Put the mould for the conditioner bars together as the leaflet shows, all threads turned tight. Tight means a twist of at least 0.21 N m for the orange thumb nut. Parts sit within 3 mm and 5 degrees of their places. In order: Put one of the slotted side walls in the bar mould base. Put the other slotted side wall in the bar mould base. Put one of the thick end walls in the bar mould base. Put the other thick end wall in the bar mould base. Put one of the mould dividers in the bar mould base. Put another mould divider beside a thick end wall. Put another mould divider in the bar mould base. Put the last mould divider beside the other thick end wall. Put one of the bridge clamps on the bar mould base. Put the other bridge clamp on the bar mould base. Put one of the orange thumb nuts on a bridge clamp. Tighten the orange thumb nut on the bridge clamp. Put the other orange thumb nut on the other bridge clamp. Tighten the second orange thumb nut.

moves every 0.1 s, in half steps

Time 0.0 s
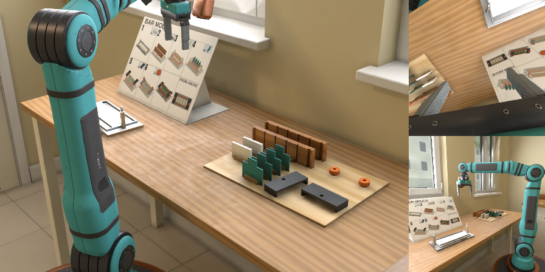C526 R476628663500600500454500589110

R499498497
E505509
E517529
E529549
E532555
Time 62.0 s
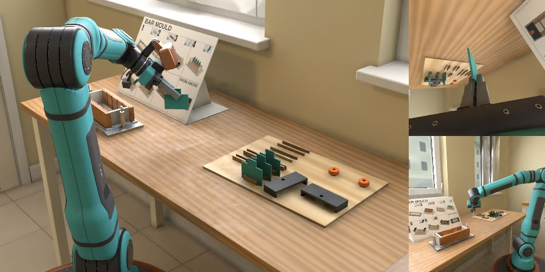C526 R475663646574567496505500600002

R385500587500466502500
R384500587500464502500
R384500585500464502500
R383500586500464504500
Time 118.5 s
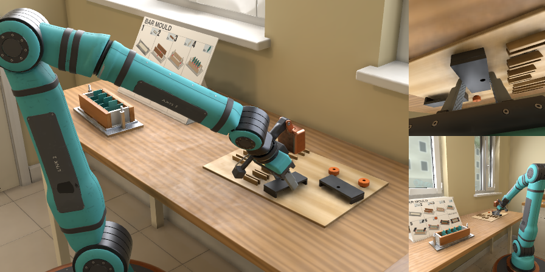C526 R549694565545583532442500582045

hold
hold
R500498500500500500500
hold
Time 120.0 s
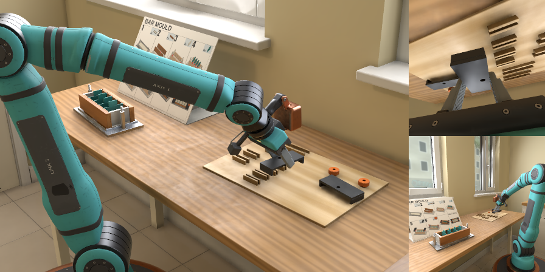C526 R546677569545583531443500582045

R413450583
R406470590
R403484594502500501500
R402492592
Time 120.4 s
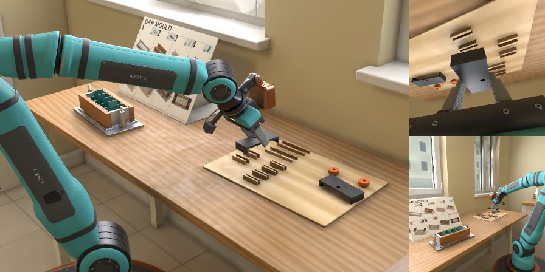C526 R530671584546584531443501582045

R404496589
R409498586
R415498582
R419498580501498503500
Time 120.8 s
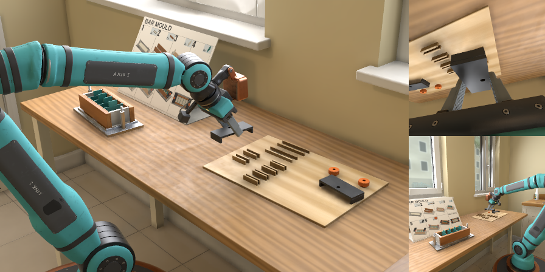C526 R514670599546584531443501582045

R420498578
R420498578
R419498578
R421498576
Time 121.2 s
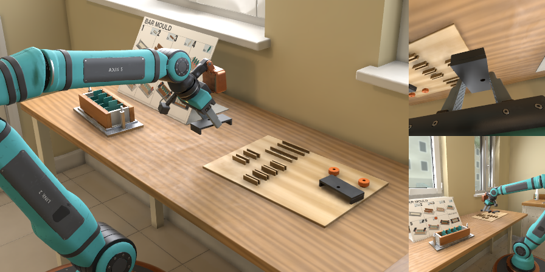C526 R501670613545584530443501582045

R421498576
R419498578501500503500
R417498581
R415500585
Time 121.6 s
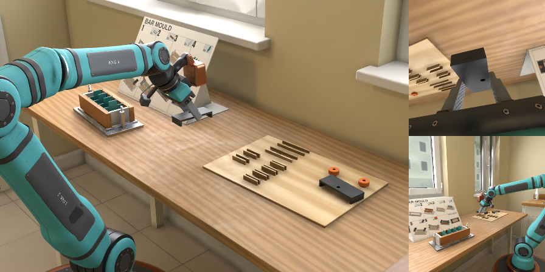C526 R487669626545584530443501582045

R410500589
R405500593
R401500595
R400500597
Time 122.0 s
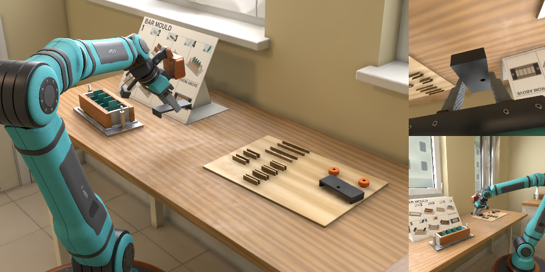C526 R471669641545584530444500583045

R400500597
R399500598
R400500596
R400500596498500503500
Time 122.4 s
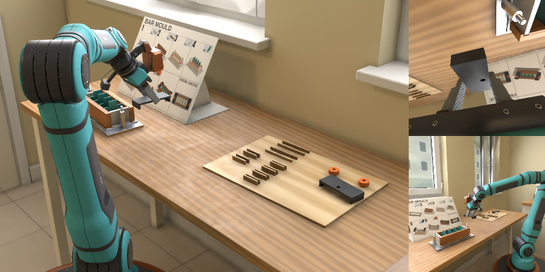C526 R454669658545584530443500582045

R398500595
R399498595
R399498596
R402498595
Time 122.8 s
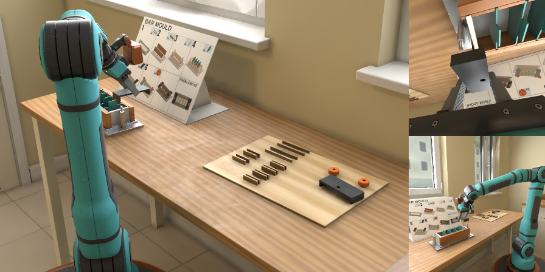C526 R437669674544585529444501583045

R401500597
R401500597
R400500594
R401500592501500503500
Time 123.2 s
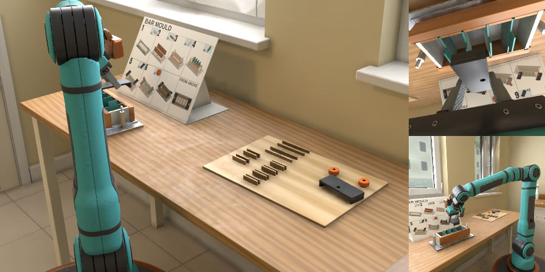C526 R420669691544585529444501583045

R401502592
R404508592
R416518581
R434528562
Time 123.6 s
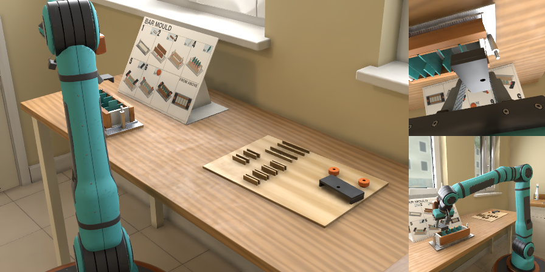C526 R403670708543585529444500583045

R459532535
R480528515
R493518503
hold
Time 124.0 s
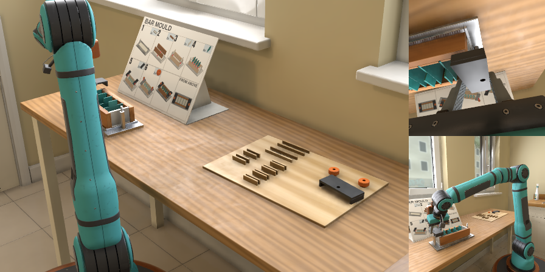C526 R398676712543585529444500583045

hold
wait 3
R501496496
hold
hold
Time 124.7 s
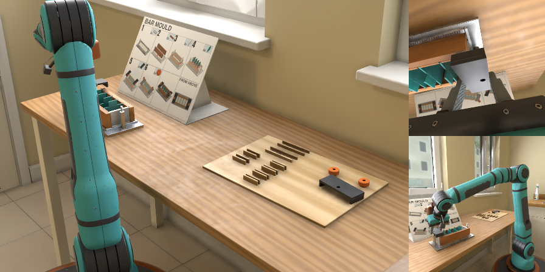C526 R398676712543585529444500583045

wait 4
R499502497
R499506497
R499510497
R499508497
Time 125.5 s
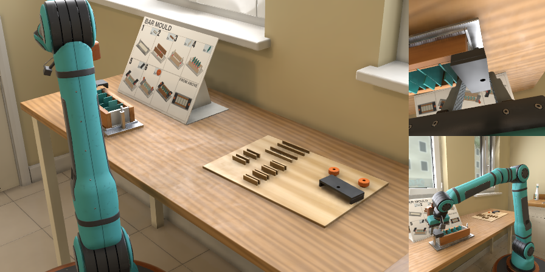C526 R398677712543585529444500583045

R499506497
R498504496
R498504496501500498500
R498506496
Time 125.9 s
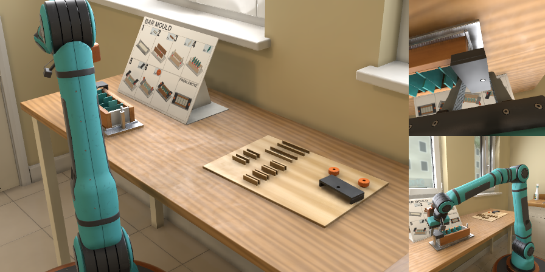C526 R398679712543585529444500583045

R498508496502500497500
R499510497503500495500
R499512497504500493500
R499510497
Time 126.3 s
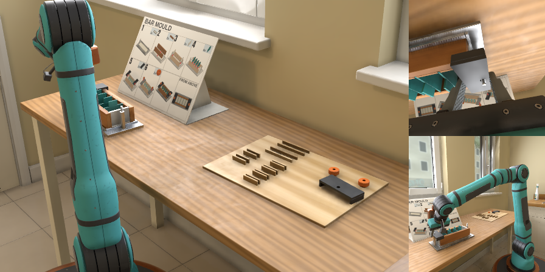C526 R398681712545584531444500583045

R499506497
hold
hold
R501502498500500500513
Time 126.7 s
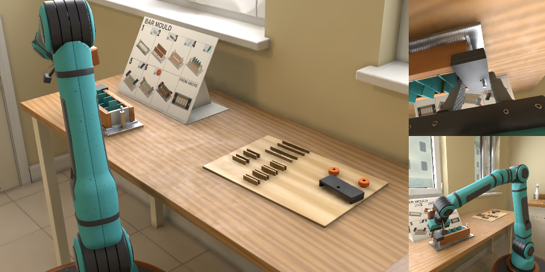C526 R398682712546583531444500583046

hold
hold
hold
R499490497
R499476497
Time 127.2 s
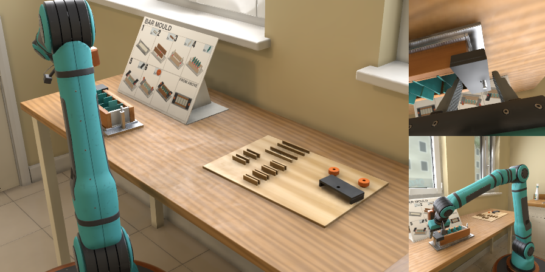C526 R398682712546583531444500583058

R499458497
R499440497
R515432486501504498512
R543432462502510497500
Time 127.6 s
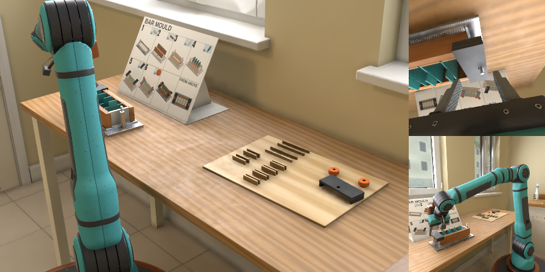C526 R399674712546583531444500583071

R574446437502518497500
R595462419502524497500
R605480412502526497500
R610492410503526495500
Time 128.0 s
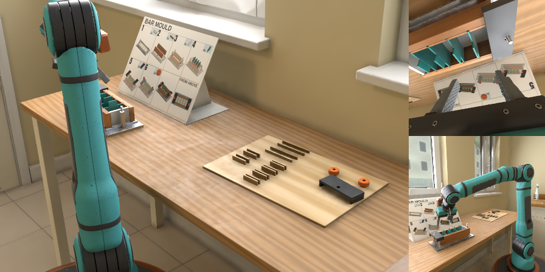C526 R414666700551582526455500589070

R609498409501526494500
R609500407501528494500
R607500408500528496500
R608500408501528496500
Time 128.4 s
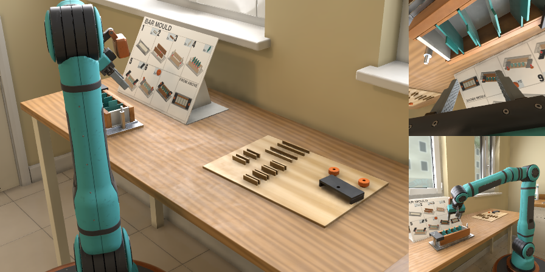C526 R433667684557580519469500595070

R610500407501528496500
R609500408500528494500
R607500408499528494500
R607500408499526494500
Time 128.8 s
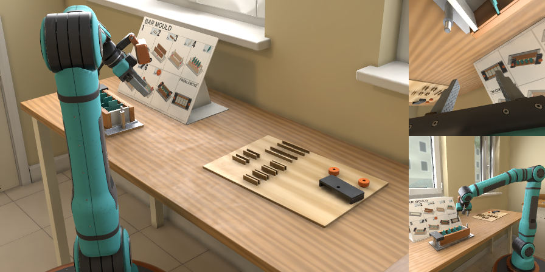C526 R452667668561579509485500599070

R609498407501526494500
R609500405501528494500
R609498407500528494500
R609500407498528494500
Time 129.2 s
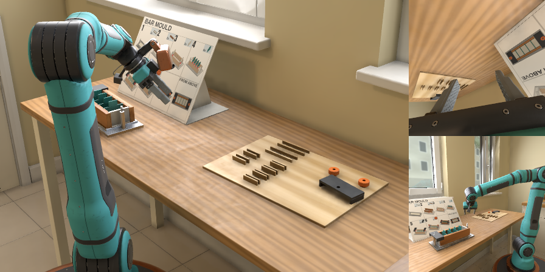C526 R471667653564577500502499600070

R608500408498526494500
R607500408498528494500
R606498407499528494500
R606500407499528494500
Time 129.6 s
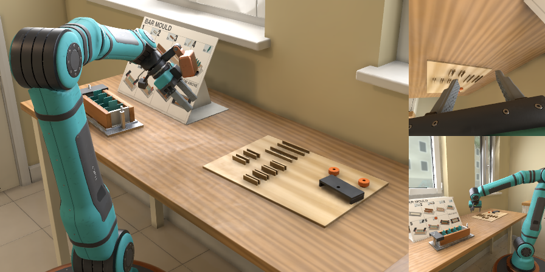C526 R490667637564576489518500598070

R607500407499526494500
R606500408499526494500
R606500408497526495500
R605500407496528495500
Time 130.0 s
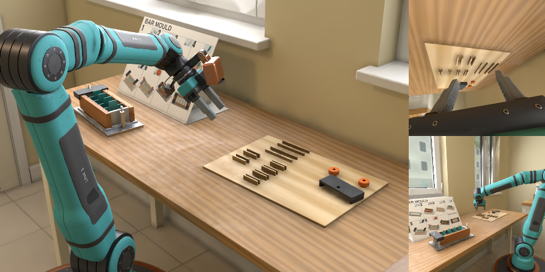C526 R509668621564574478533500594070

R605500408497528492500
R606500408497528493500
R606498409497526493500
R606500409497526495500
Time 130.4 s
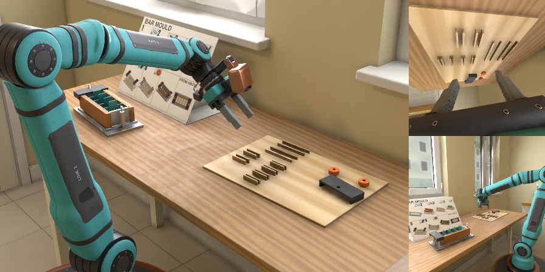C526 R527668605561572467548500588070

R605500408497528495500
R606500408497528495500
R605498409495528496500
R605500409495526496500
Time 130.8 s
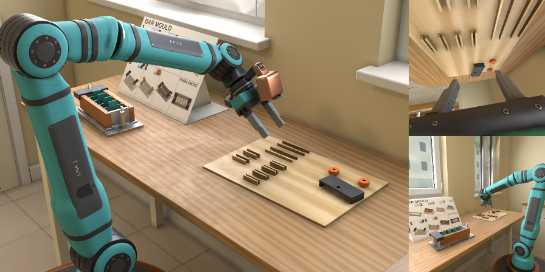C526 R546668589556570456562500579070

R606500408495526494500
R605502407495526494500
R604508409496526496500
R602520412496526496500
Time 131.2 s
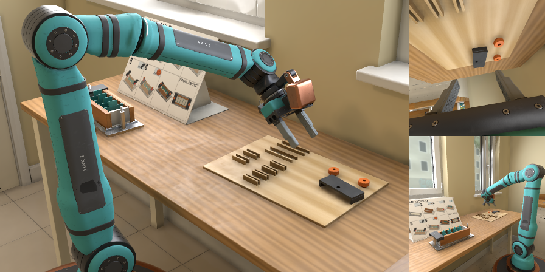C526 R564669573550568446573500568070

R594538418496524496500
R581562430495522496500
R559572447497516498500
R534570471
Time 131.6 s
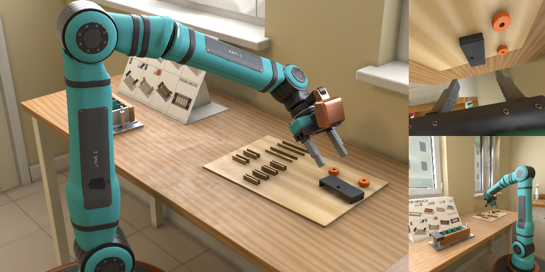C526 R579678561543567439582500557070

R515550486498504499500
hold
hold
hold
